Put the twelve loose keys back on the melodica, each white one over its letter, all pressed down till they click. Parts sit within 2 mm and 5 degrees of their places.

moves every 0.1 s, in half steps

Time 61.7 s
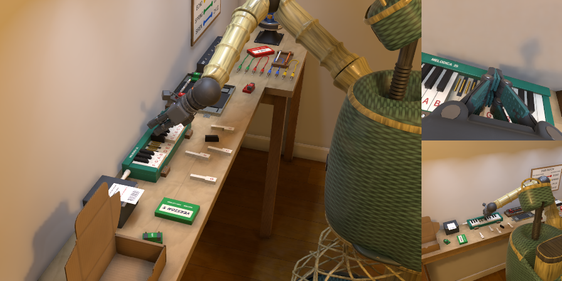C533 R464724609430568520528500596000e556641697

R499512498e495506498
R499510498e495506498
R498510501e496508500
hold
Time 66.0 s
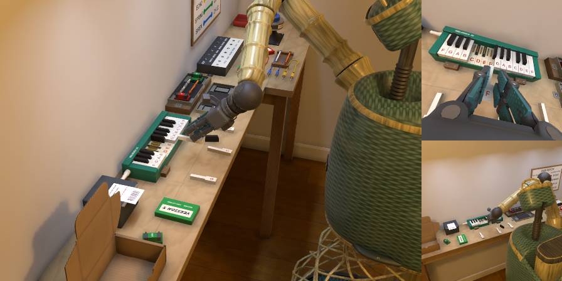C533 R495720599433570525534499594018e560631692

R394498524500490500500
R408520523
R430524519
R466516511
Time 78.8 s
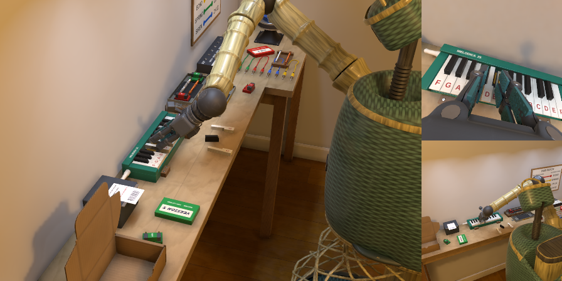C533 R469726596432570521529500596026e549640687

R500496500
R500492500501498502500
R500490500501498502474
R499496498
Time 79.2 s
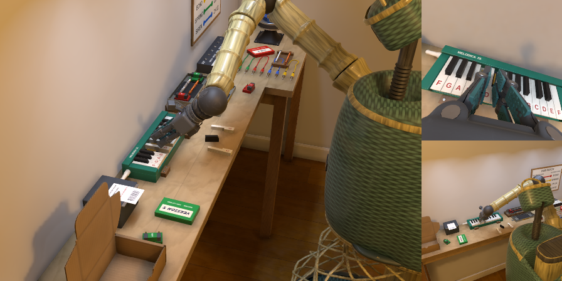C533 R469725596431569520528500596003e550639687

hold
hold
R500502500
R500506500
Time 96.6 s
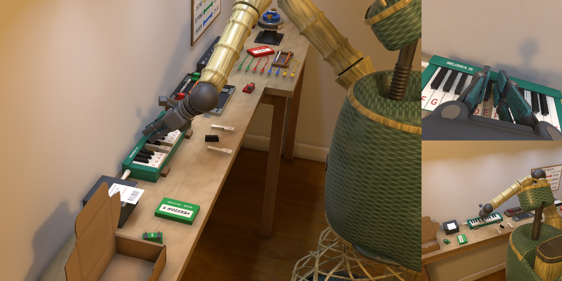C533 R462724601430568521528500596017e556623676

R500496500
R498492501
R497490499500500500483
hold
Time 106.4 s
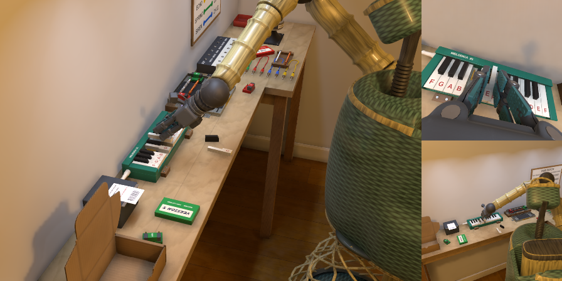C533 R470721601432570520528500596018e578623670

hold
R501502499
R501504499
R501508496
R501510496
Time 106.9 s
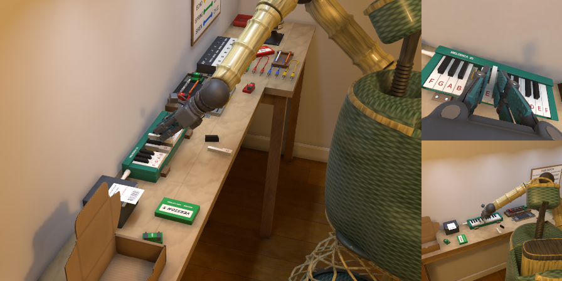C533 R471722601432570520528500596018e578624670

R500510497
R499510499
R499512499
R500512500
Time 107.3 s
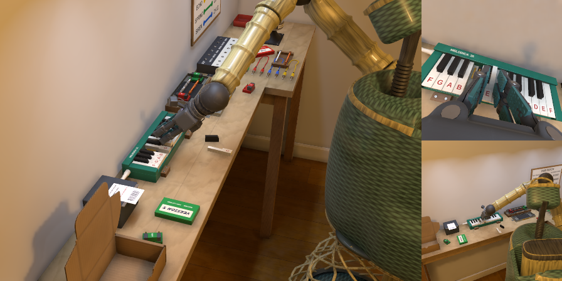C533 R470725600432570520528500596018e576625669

R500508500
R500506500
hold
hold
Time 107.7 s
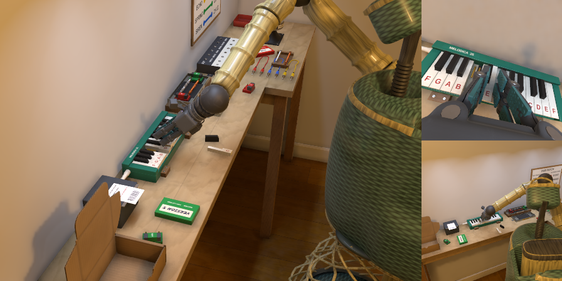C533 R470726601432570520528500596018e576626669

hold
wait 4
R499498499500500500510
R499498499500500500507
R501500499
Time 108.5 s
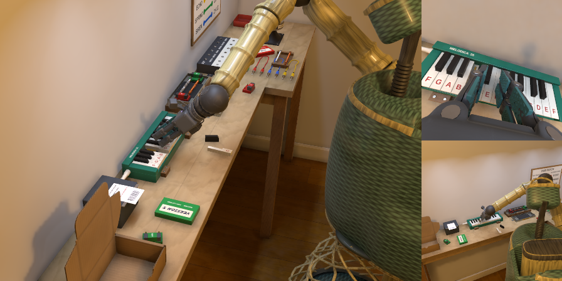C533 R470726600432570520528500596026e576626669

hold
R500498500e501494493
R497492500500502500500
R497490500501502501474
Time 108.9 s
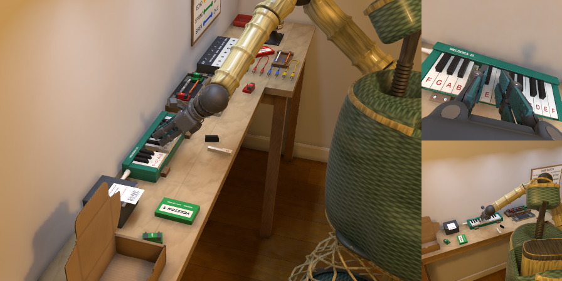C533 R470725600432570520529500596022e576625668

hold
hold
hold
R500502500
R500506500
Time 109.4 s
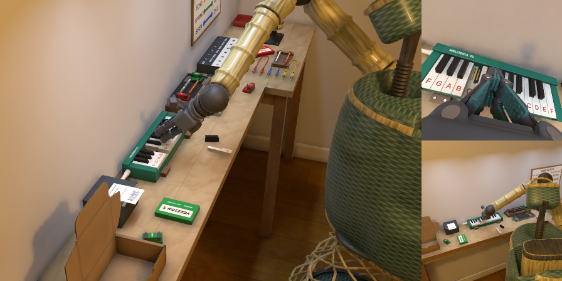C533 R470725600431570521529500596000e576624668

R500512500
R500512500
R500510500
R499510499
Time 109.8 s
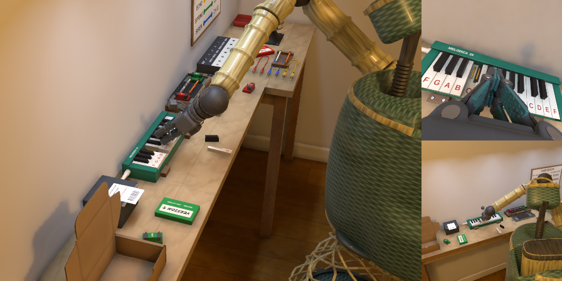C533 R470727601431569521529500596000e575625668

R497510500
hold
hold
R528488497500498500500
R559466500500494500530
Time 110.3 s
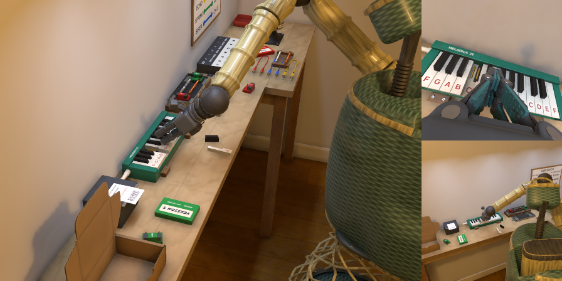C533 R470727600431569521529500596000e577624668

R588456520500486500500
R600466544500478500500
R601484563500474500500
R600496570500472500500
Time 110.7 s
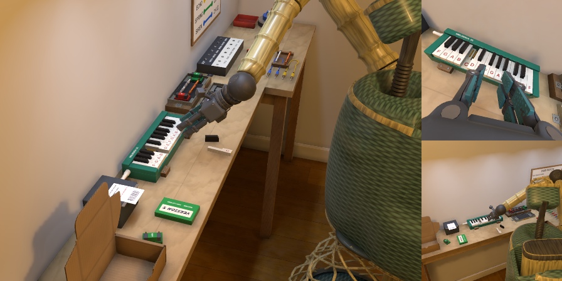C533 R492720608428569511515500599036e594618684

R596502571500474500500
R589508567500476500500
R563526547500484500500
R535540524500490500500
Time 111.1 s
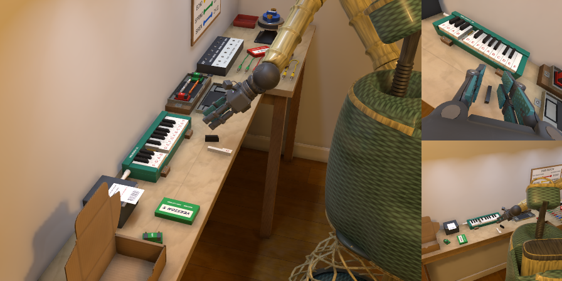C533 R510722621427568498498500600036e614622704

R511532509
hold
hold
hold
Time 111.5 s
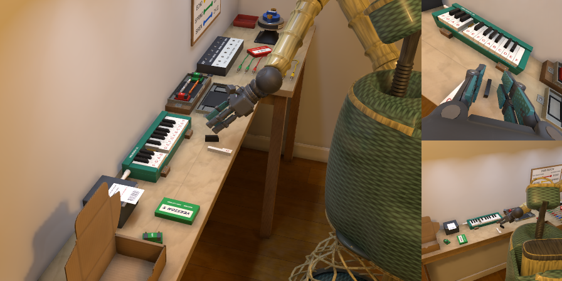C533 R511726623427568497496500600036e614625707

R492516500
R487532501500500500487
R487534501
R492526500500500500490
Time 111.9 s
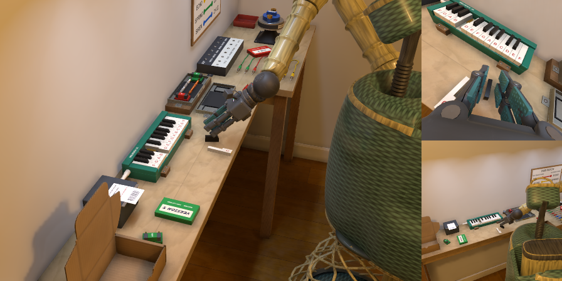C533 R510730623427568497496500600024e610629708

R496516499
R497510500
hold
hold
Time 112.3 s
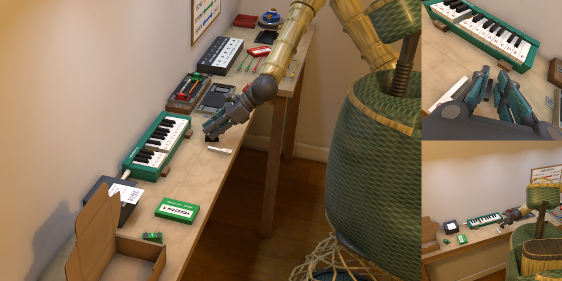C533 R509733623427568497496500600020e608631709

R501500499500500500487
hold
R500500500
hold
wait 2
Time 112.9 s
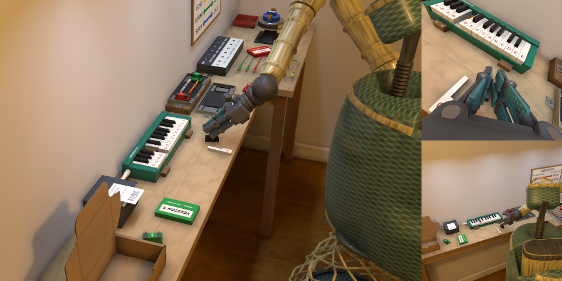C533 R509733623427568497496500600010e608631709

R492474472
R481450443500502500500e479450442
R462436422501506499500
R447434418500512500500
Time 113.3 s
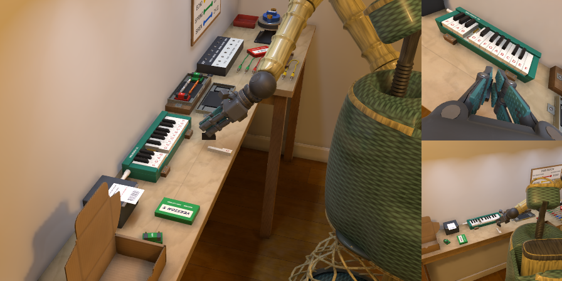C533 R505725613427569499498500600010e604622698

R426444425500518500500
R408458436500522500500
R393472448499524501500
R388486461500524503500
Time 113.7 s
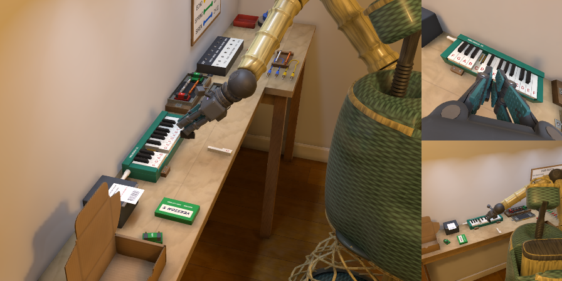C533 R486715599428569510514500599010e590617677

R388498472500522503500
R393506480500520503500
R415520491501514501500
R442530504
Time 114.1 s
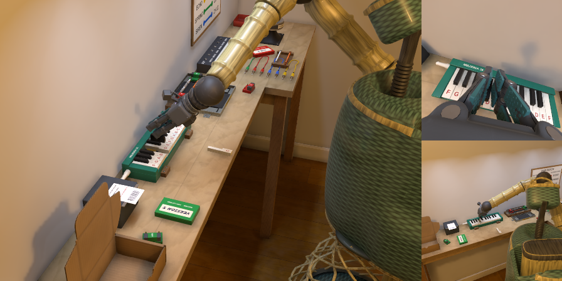C533 R466716594430569519527500596010e575622662

R470520510500502503500
hold
R501500501
hold
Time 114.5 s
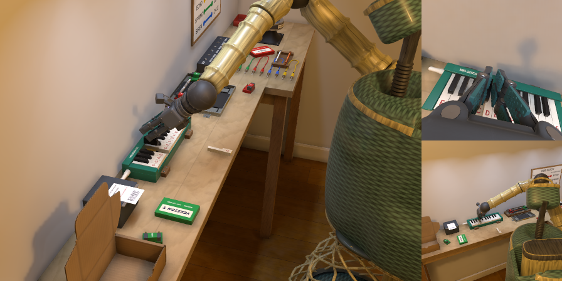C533 R460719595430568521529500596010e573625662

hold
hold
hold
R500500503
hold
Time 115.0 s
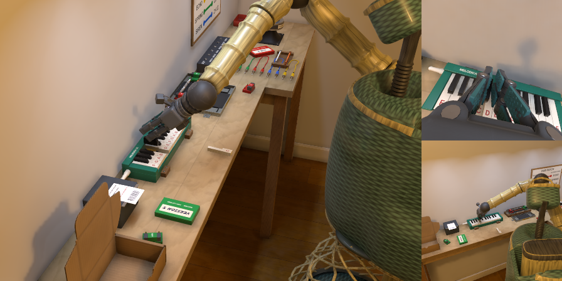C533 R460719595430568521529500596010e573625662

R500500500
hold
hold
R500502500
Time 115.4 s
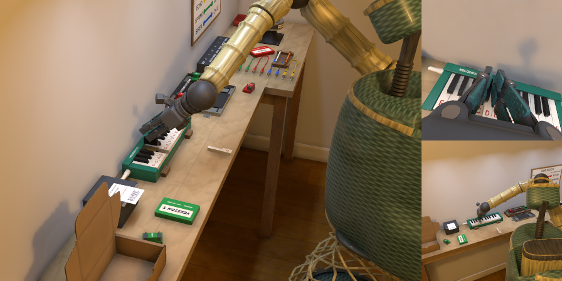C533 R460719595430568521529500596010e573625662

R501504499
R501508499
R500508500
R499510501
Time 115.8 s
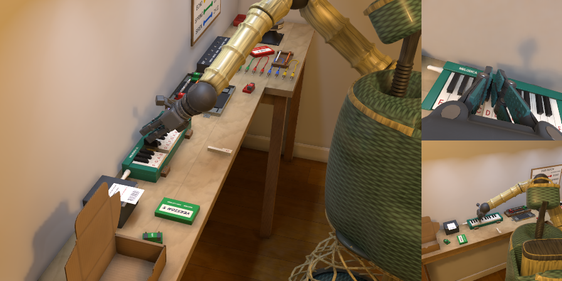C533 R460721595430568521529500596010e572626662

R499510501
R500508500
R500508500
R500508500
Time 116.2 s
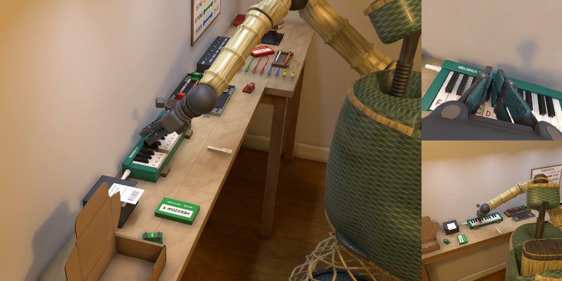C533 R460722595430568521529500596010e571627662

R501510501
R501508501
hold
hold
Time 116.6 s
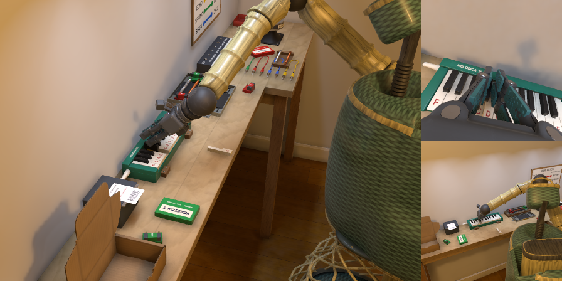C533 R460724595430568521529500596010e571627662

hold
hold
R500500500500500500510
R500500500500500500507
hold
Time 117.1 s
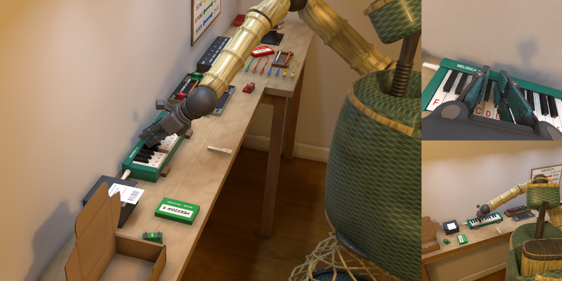C533 R460724595430568521529500596020e571627662

hold
hold
R499494499
R497490500500500500483
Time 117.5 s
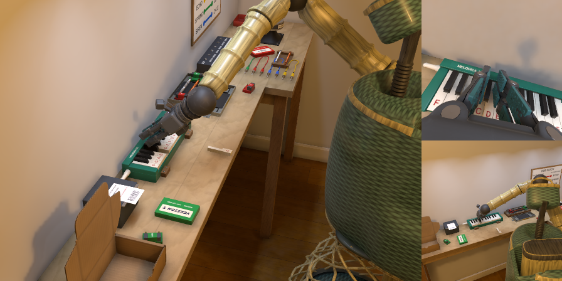C533 R460723595430568521529500596014e571627662

R499492501
hold
hold
R500502500
R500506500
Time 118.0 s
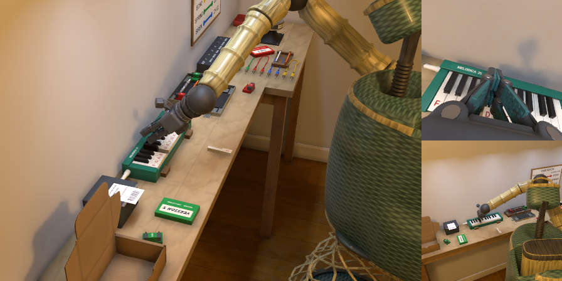C533 R460723595430568521529500596000e571627662

R500510500
R500512500
R499510499e496500493
R499510499
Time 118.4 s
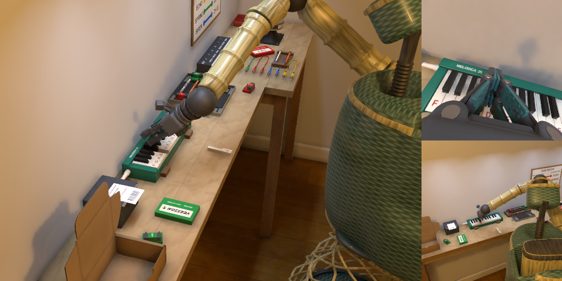C533 R460725595430568521529500596000e570628661

R497512500
hold
hold
R533496493
R569480488499500499530
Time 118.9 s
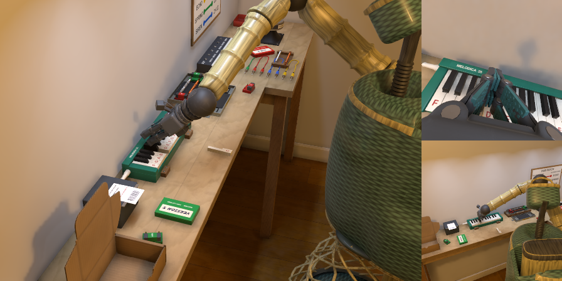C533 R461725595429568521529500596000e571626661

R608470492500502497500
R617472505500504497500
R623486516500506497500
R623496525500506497500
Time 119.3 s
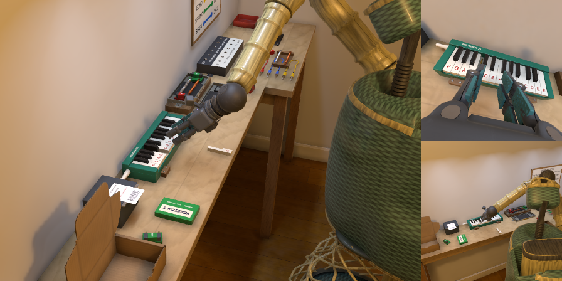C533 R485720596431568522531500595036e583617667

R624498529500506497500e562460529
R623500530500506497500
R619508529500506497500
R607518526500506497500
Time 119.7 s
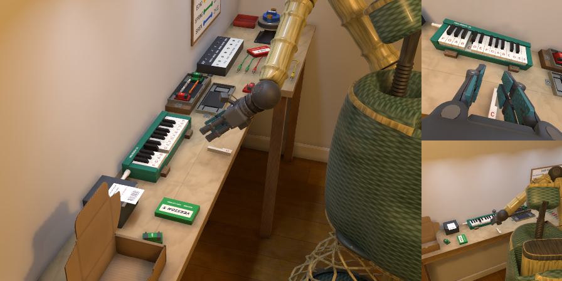C533 R508720601432569524534500594036e595609673

R573536517
R535546507
R510536501
hold
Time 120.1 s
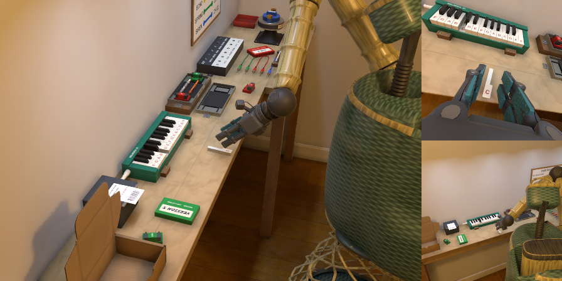C533 R521728604433570526536500593036e595611675

R503500500
hold
R500500500
hold
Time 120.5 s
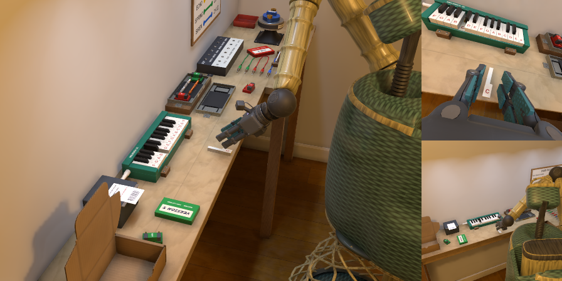C533 R522728604433570526536500593036e595611675

R497508503
R490526507500502500500
R487534507500502500495
R490530504
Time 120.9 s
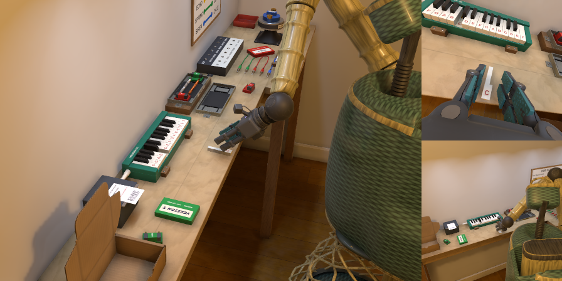C533 R520732605433570526537500593033e591614675

R496520501500500500495
R499512501
hold
R499502499
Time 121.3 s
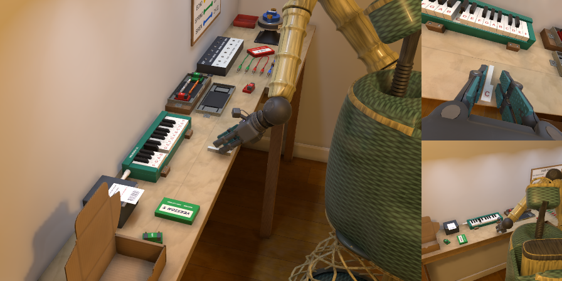C533 R519735606433570527537500593028e589616675

R499500499500500500483
R500500500
hold
hold
hold
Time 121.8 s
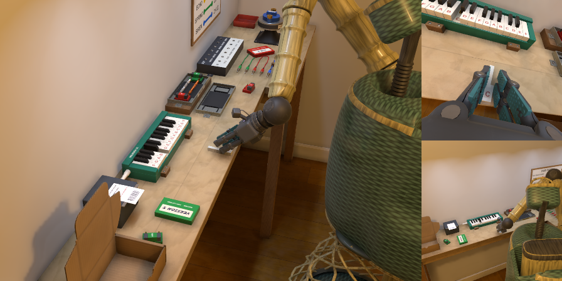C533 R519736606433570527537500593018e589616675

R500500500500500500490
hold
hold
R492474472
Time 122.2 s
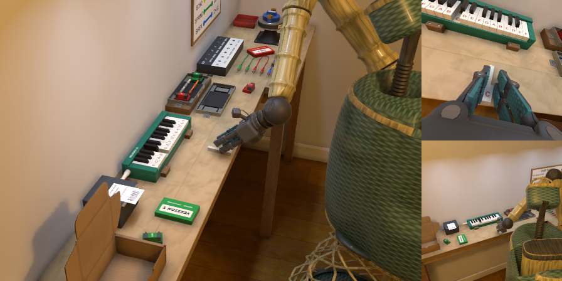C533 R519735606434570526537500593018e589616675

R481448443
R464434426
R444432426500496500500
R418442443500494500500
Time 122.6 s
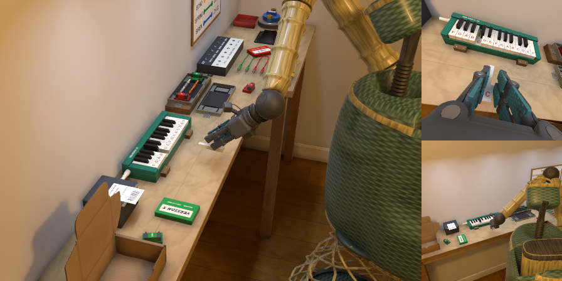C533 R510721591433570526536499593018e588611665

R397456461499492501500e479506473
R383476481499492501500
R380492498499492501500
R383506509499492501500
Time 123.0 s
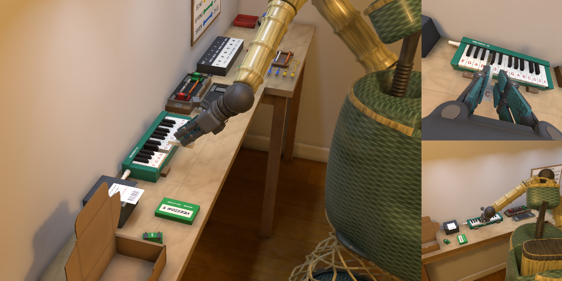C533 R488717587433571523532500595018e582614661

R391516518500494500500
R412522519
R436522518500498503500
R467514510500498503500
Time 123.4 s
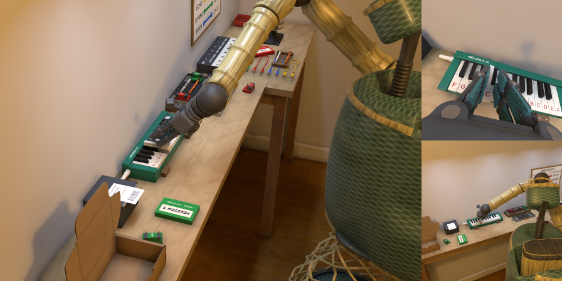C533 R469721590432571521529500596018e574623661

R490506504
hold
hold
R500502503
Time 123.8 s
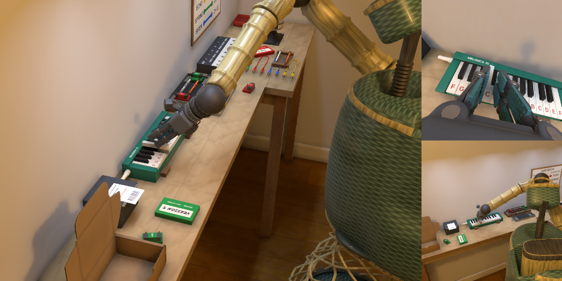C533 R468721590432570520529500596018e573624661

R500504503
R501508501
R501510501
R501512501
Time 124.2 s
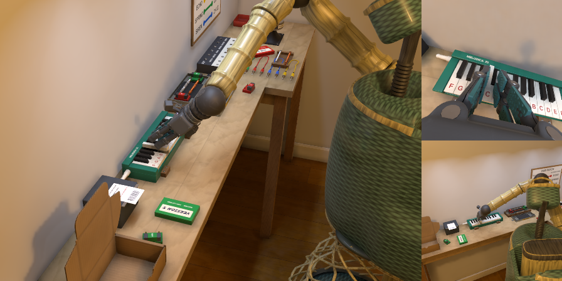C533 R468723591432570520529500596018e573624661

R499512501
R499510501
R499510501
R500510500
